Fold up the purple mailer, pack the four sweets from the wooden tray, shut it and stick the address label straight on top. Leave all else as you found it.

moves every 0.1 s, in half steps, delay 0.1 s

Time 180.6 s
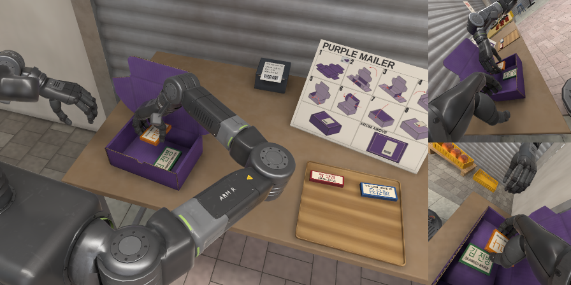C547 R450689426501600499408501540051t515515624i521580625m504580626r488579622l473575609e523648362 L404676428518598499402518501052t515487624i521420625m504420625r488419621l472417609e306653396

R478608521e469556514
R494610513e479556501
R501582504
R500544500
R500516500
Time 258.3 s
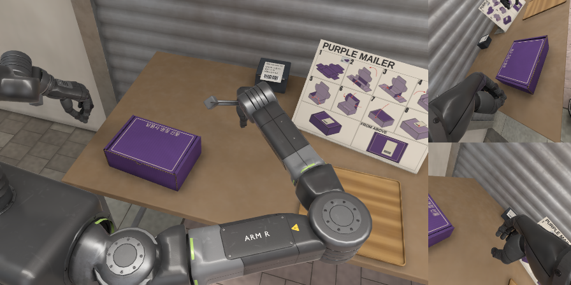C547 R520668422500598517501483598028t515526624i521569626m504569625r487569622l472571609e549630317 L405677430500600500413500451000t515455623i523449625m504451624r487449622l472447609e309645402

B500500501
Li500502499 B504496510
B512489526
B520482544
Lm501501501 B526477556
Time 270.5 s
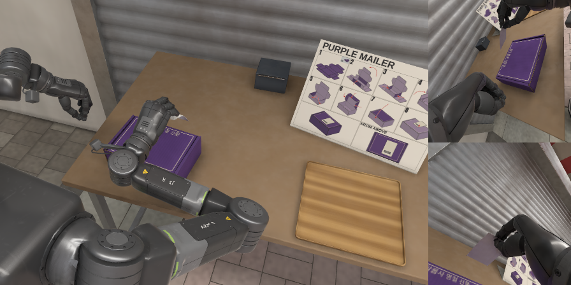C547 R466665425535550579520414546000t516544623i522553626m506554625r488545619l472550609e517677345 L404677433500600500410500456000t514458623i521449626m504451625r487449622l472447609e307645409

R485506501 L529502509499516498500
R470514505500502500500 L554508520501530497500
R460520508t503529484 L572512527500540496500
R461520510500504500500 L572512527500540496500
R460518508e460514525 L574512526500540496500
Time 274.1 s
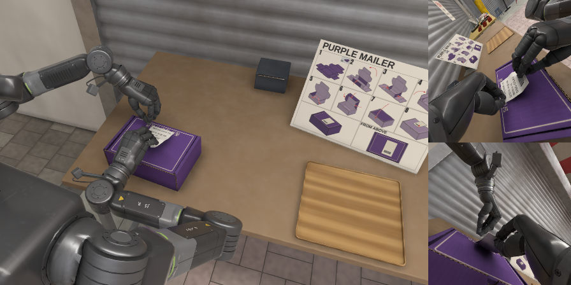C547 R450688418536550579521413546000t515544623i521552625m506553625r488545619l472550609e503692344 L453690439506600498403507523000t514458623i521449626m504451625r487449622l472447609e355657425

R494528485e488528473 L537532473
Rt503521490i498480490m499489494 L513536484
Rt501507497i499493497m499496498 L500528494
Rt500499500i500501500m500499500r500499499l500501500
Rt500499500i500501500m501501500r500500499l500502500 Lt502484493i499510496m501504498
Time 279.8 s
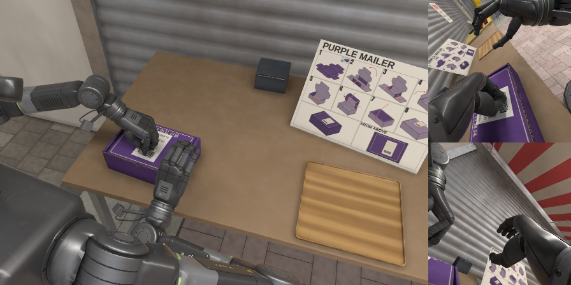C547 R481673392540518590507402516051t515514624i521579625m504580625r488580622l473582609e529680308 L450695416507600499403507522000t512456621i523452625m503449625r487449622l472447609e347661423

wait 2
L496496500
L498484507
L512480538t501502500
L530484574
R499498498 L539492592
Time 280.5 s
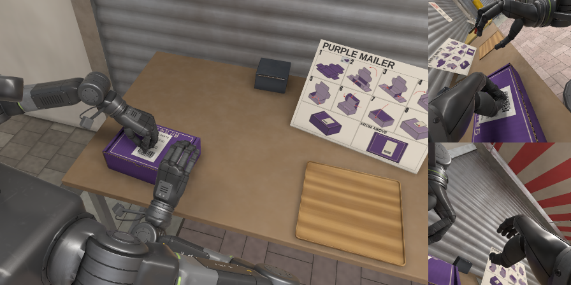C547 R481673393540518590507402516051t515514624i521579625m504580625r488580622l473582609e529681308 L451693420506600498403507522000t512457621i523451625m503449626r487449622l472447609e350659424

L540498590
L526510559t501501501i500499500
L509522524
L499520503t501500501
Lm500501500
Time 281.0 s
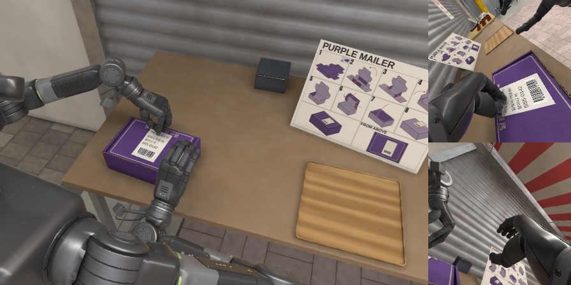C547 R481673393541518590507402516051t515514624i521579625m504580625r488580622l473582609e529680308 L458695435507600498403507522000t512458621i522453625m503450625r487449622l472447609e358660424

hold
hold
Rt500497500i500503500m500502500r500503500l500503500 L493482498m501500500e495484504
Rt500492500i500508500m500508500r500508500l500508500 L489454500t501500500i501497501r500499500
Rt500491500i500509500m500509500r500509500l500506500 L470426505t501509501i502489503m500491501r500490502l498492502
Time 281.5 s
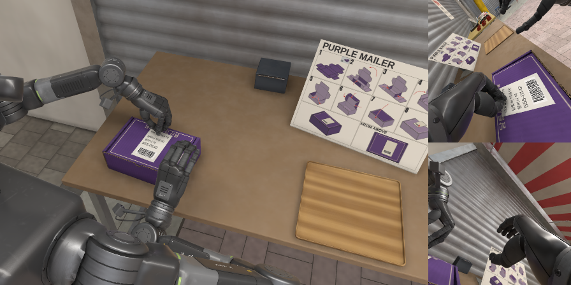C547 R481673393541518590507402516057t515511624i521583625m504583625r487584622l472586609e529680308 L457691435507600498403507522000t512458622i522452625m504449626r487449622l472447609e358657425

L444422510500498500500t501526503i503470505m499478503r499477502l498479503
Rl500502499 L422434510500488500500t501536501i500464502m500469501r499468500l500467500
Rl500502500 L415452506501478502500t501529500i499469499m501471499r501476499l501476498
Rl501500500 L410472499499470503500t501515499i498483497l501486497
Rl500500501 L409486496500466504500i499490497m500492498r501492499l502493498e406484482
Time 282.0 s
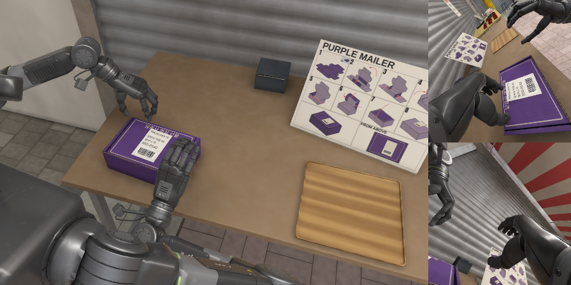C547 R481673393540518590507402516069t515505624i521589625m504589625r487589622l473591609e529680308 L440677437506600500401506510067t514495624i523414629m504413626r487415622l471414610e341651425

Rl500501500 L410496493498464505500m500498499r500495499l501494498e406484475
L410496493500464504500i499498498
L408498494499464503500t501500501i499500499
L408498494500464504500
L408496494500464504500
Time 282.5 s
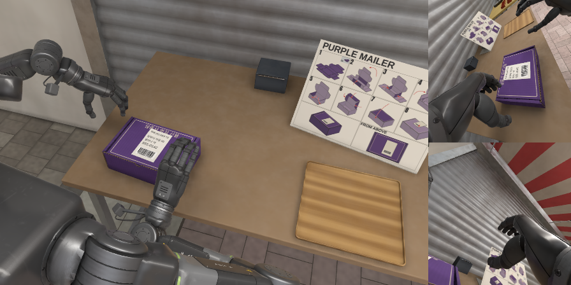C547 R481673393540518590507402516069t515504624i521589625m504589625r487589622l473591608e529680308 L418677436503600500402503479071t515496624i521410626m504411625r487410622l472409609e318648416

L410496493500464504500t500499500
L411498495498464505500
L417498495498468505500
L445496497499478503500
L476498498
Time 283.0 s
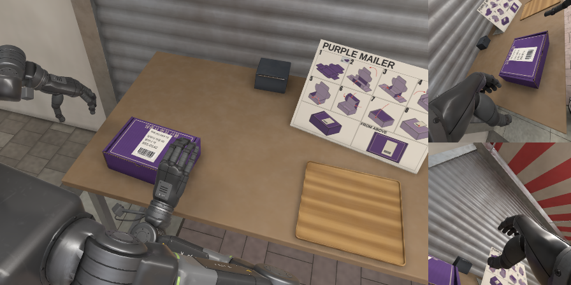C547 R480673392540517590507402516069t515504624i521589625m504589625r487589622l473591608e529680308 L397677435500600500412500453070t515496624i521410626m504411625r487410621l472409609e302644405

hold
hold
hold
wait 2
L502498499
hold
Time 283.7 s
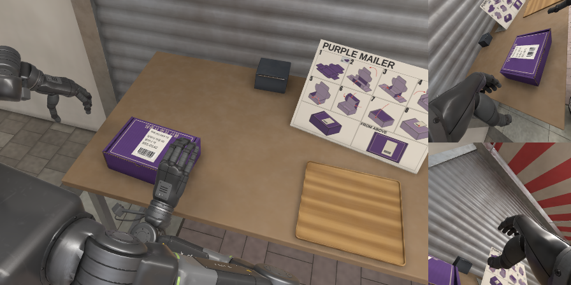C547 R481673393541518590507402516069t515504624i521589625m504589625r487589622l473591608e529680308 L397677435500600500412500452070t515495624i521410626m504411625r487410621l472409609e301643404

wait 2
R541482495
R583464493
R608452492 L502498499
R601456490
R566470493
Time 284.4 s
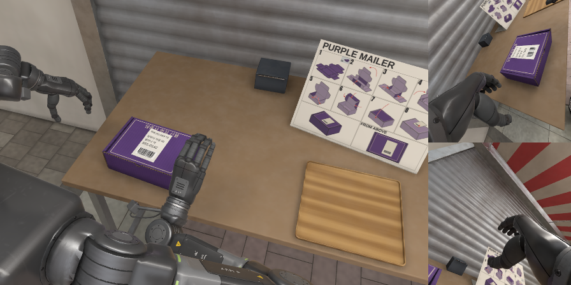C547 R496667392540518590507402516070t515504624i521589625m504589625r487589622l473591608e537664296 L397677435500600500412500452070t515495624i521410626m504411625r487410621l472409609e302644404

R526488497
hold
hold
hold
hold
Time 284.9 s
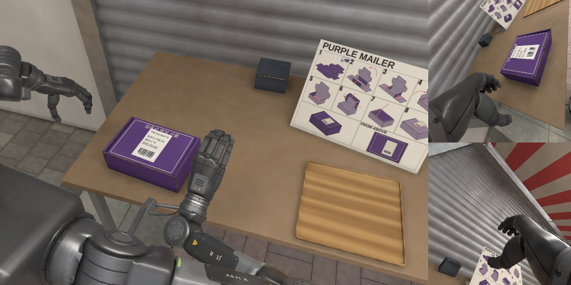C547 R502665391540518590507402516070t515504624i521589625m504589625r487589622l473591608e538661293 L397677435500600500412500452070t515495624i521410626m504411625r487410621l472409609e302644404

hold
hold
hold
hold
hold
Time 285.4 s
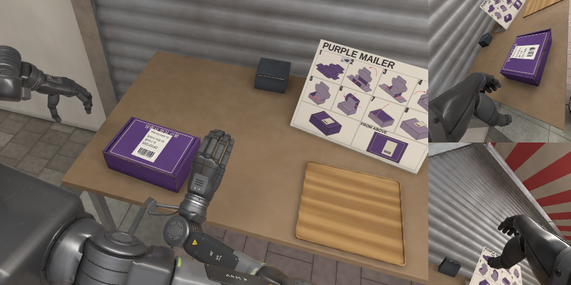C547 R502665391541518590507402516070t515504624i521589625m504589625r487589622l473591608e538661293 L397677435500600500412500452070t515495624i521410626m504411625r487410621l472409609e302644404

hold
hold
hold
hold
hold
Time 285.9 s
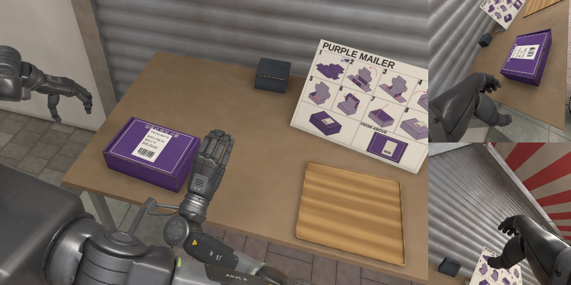C547 R502665391541518590507402516070t515504624i521589625m504589625r487589622l473591608e538661293 L397677435500600500412500452070t515495624i521410626m504411625r487410621l472409609e302644404

done
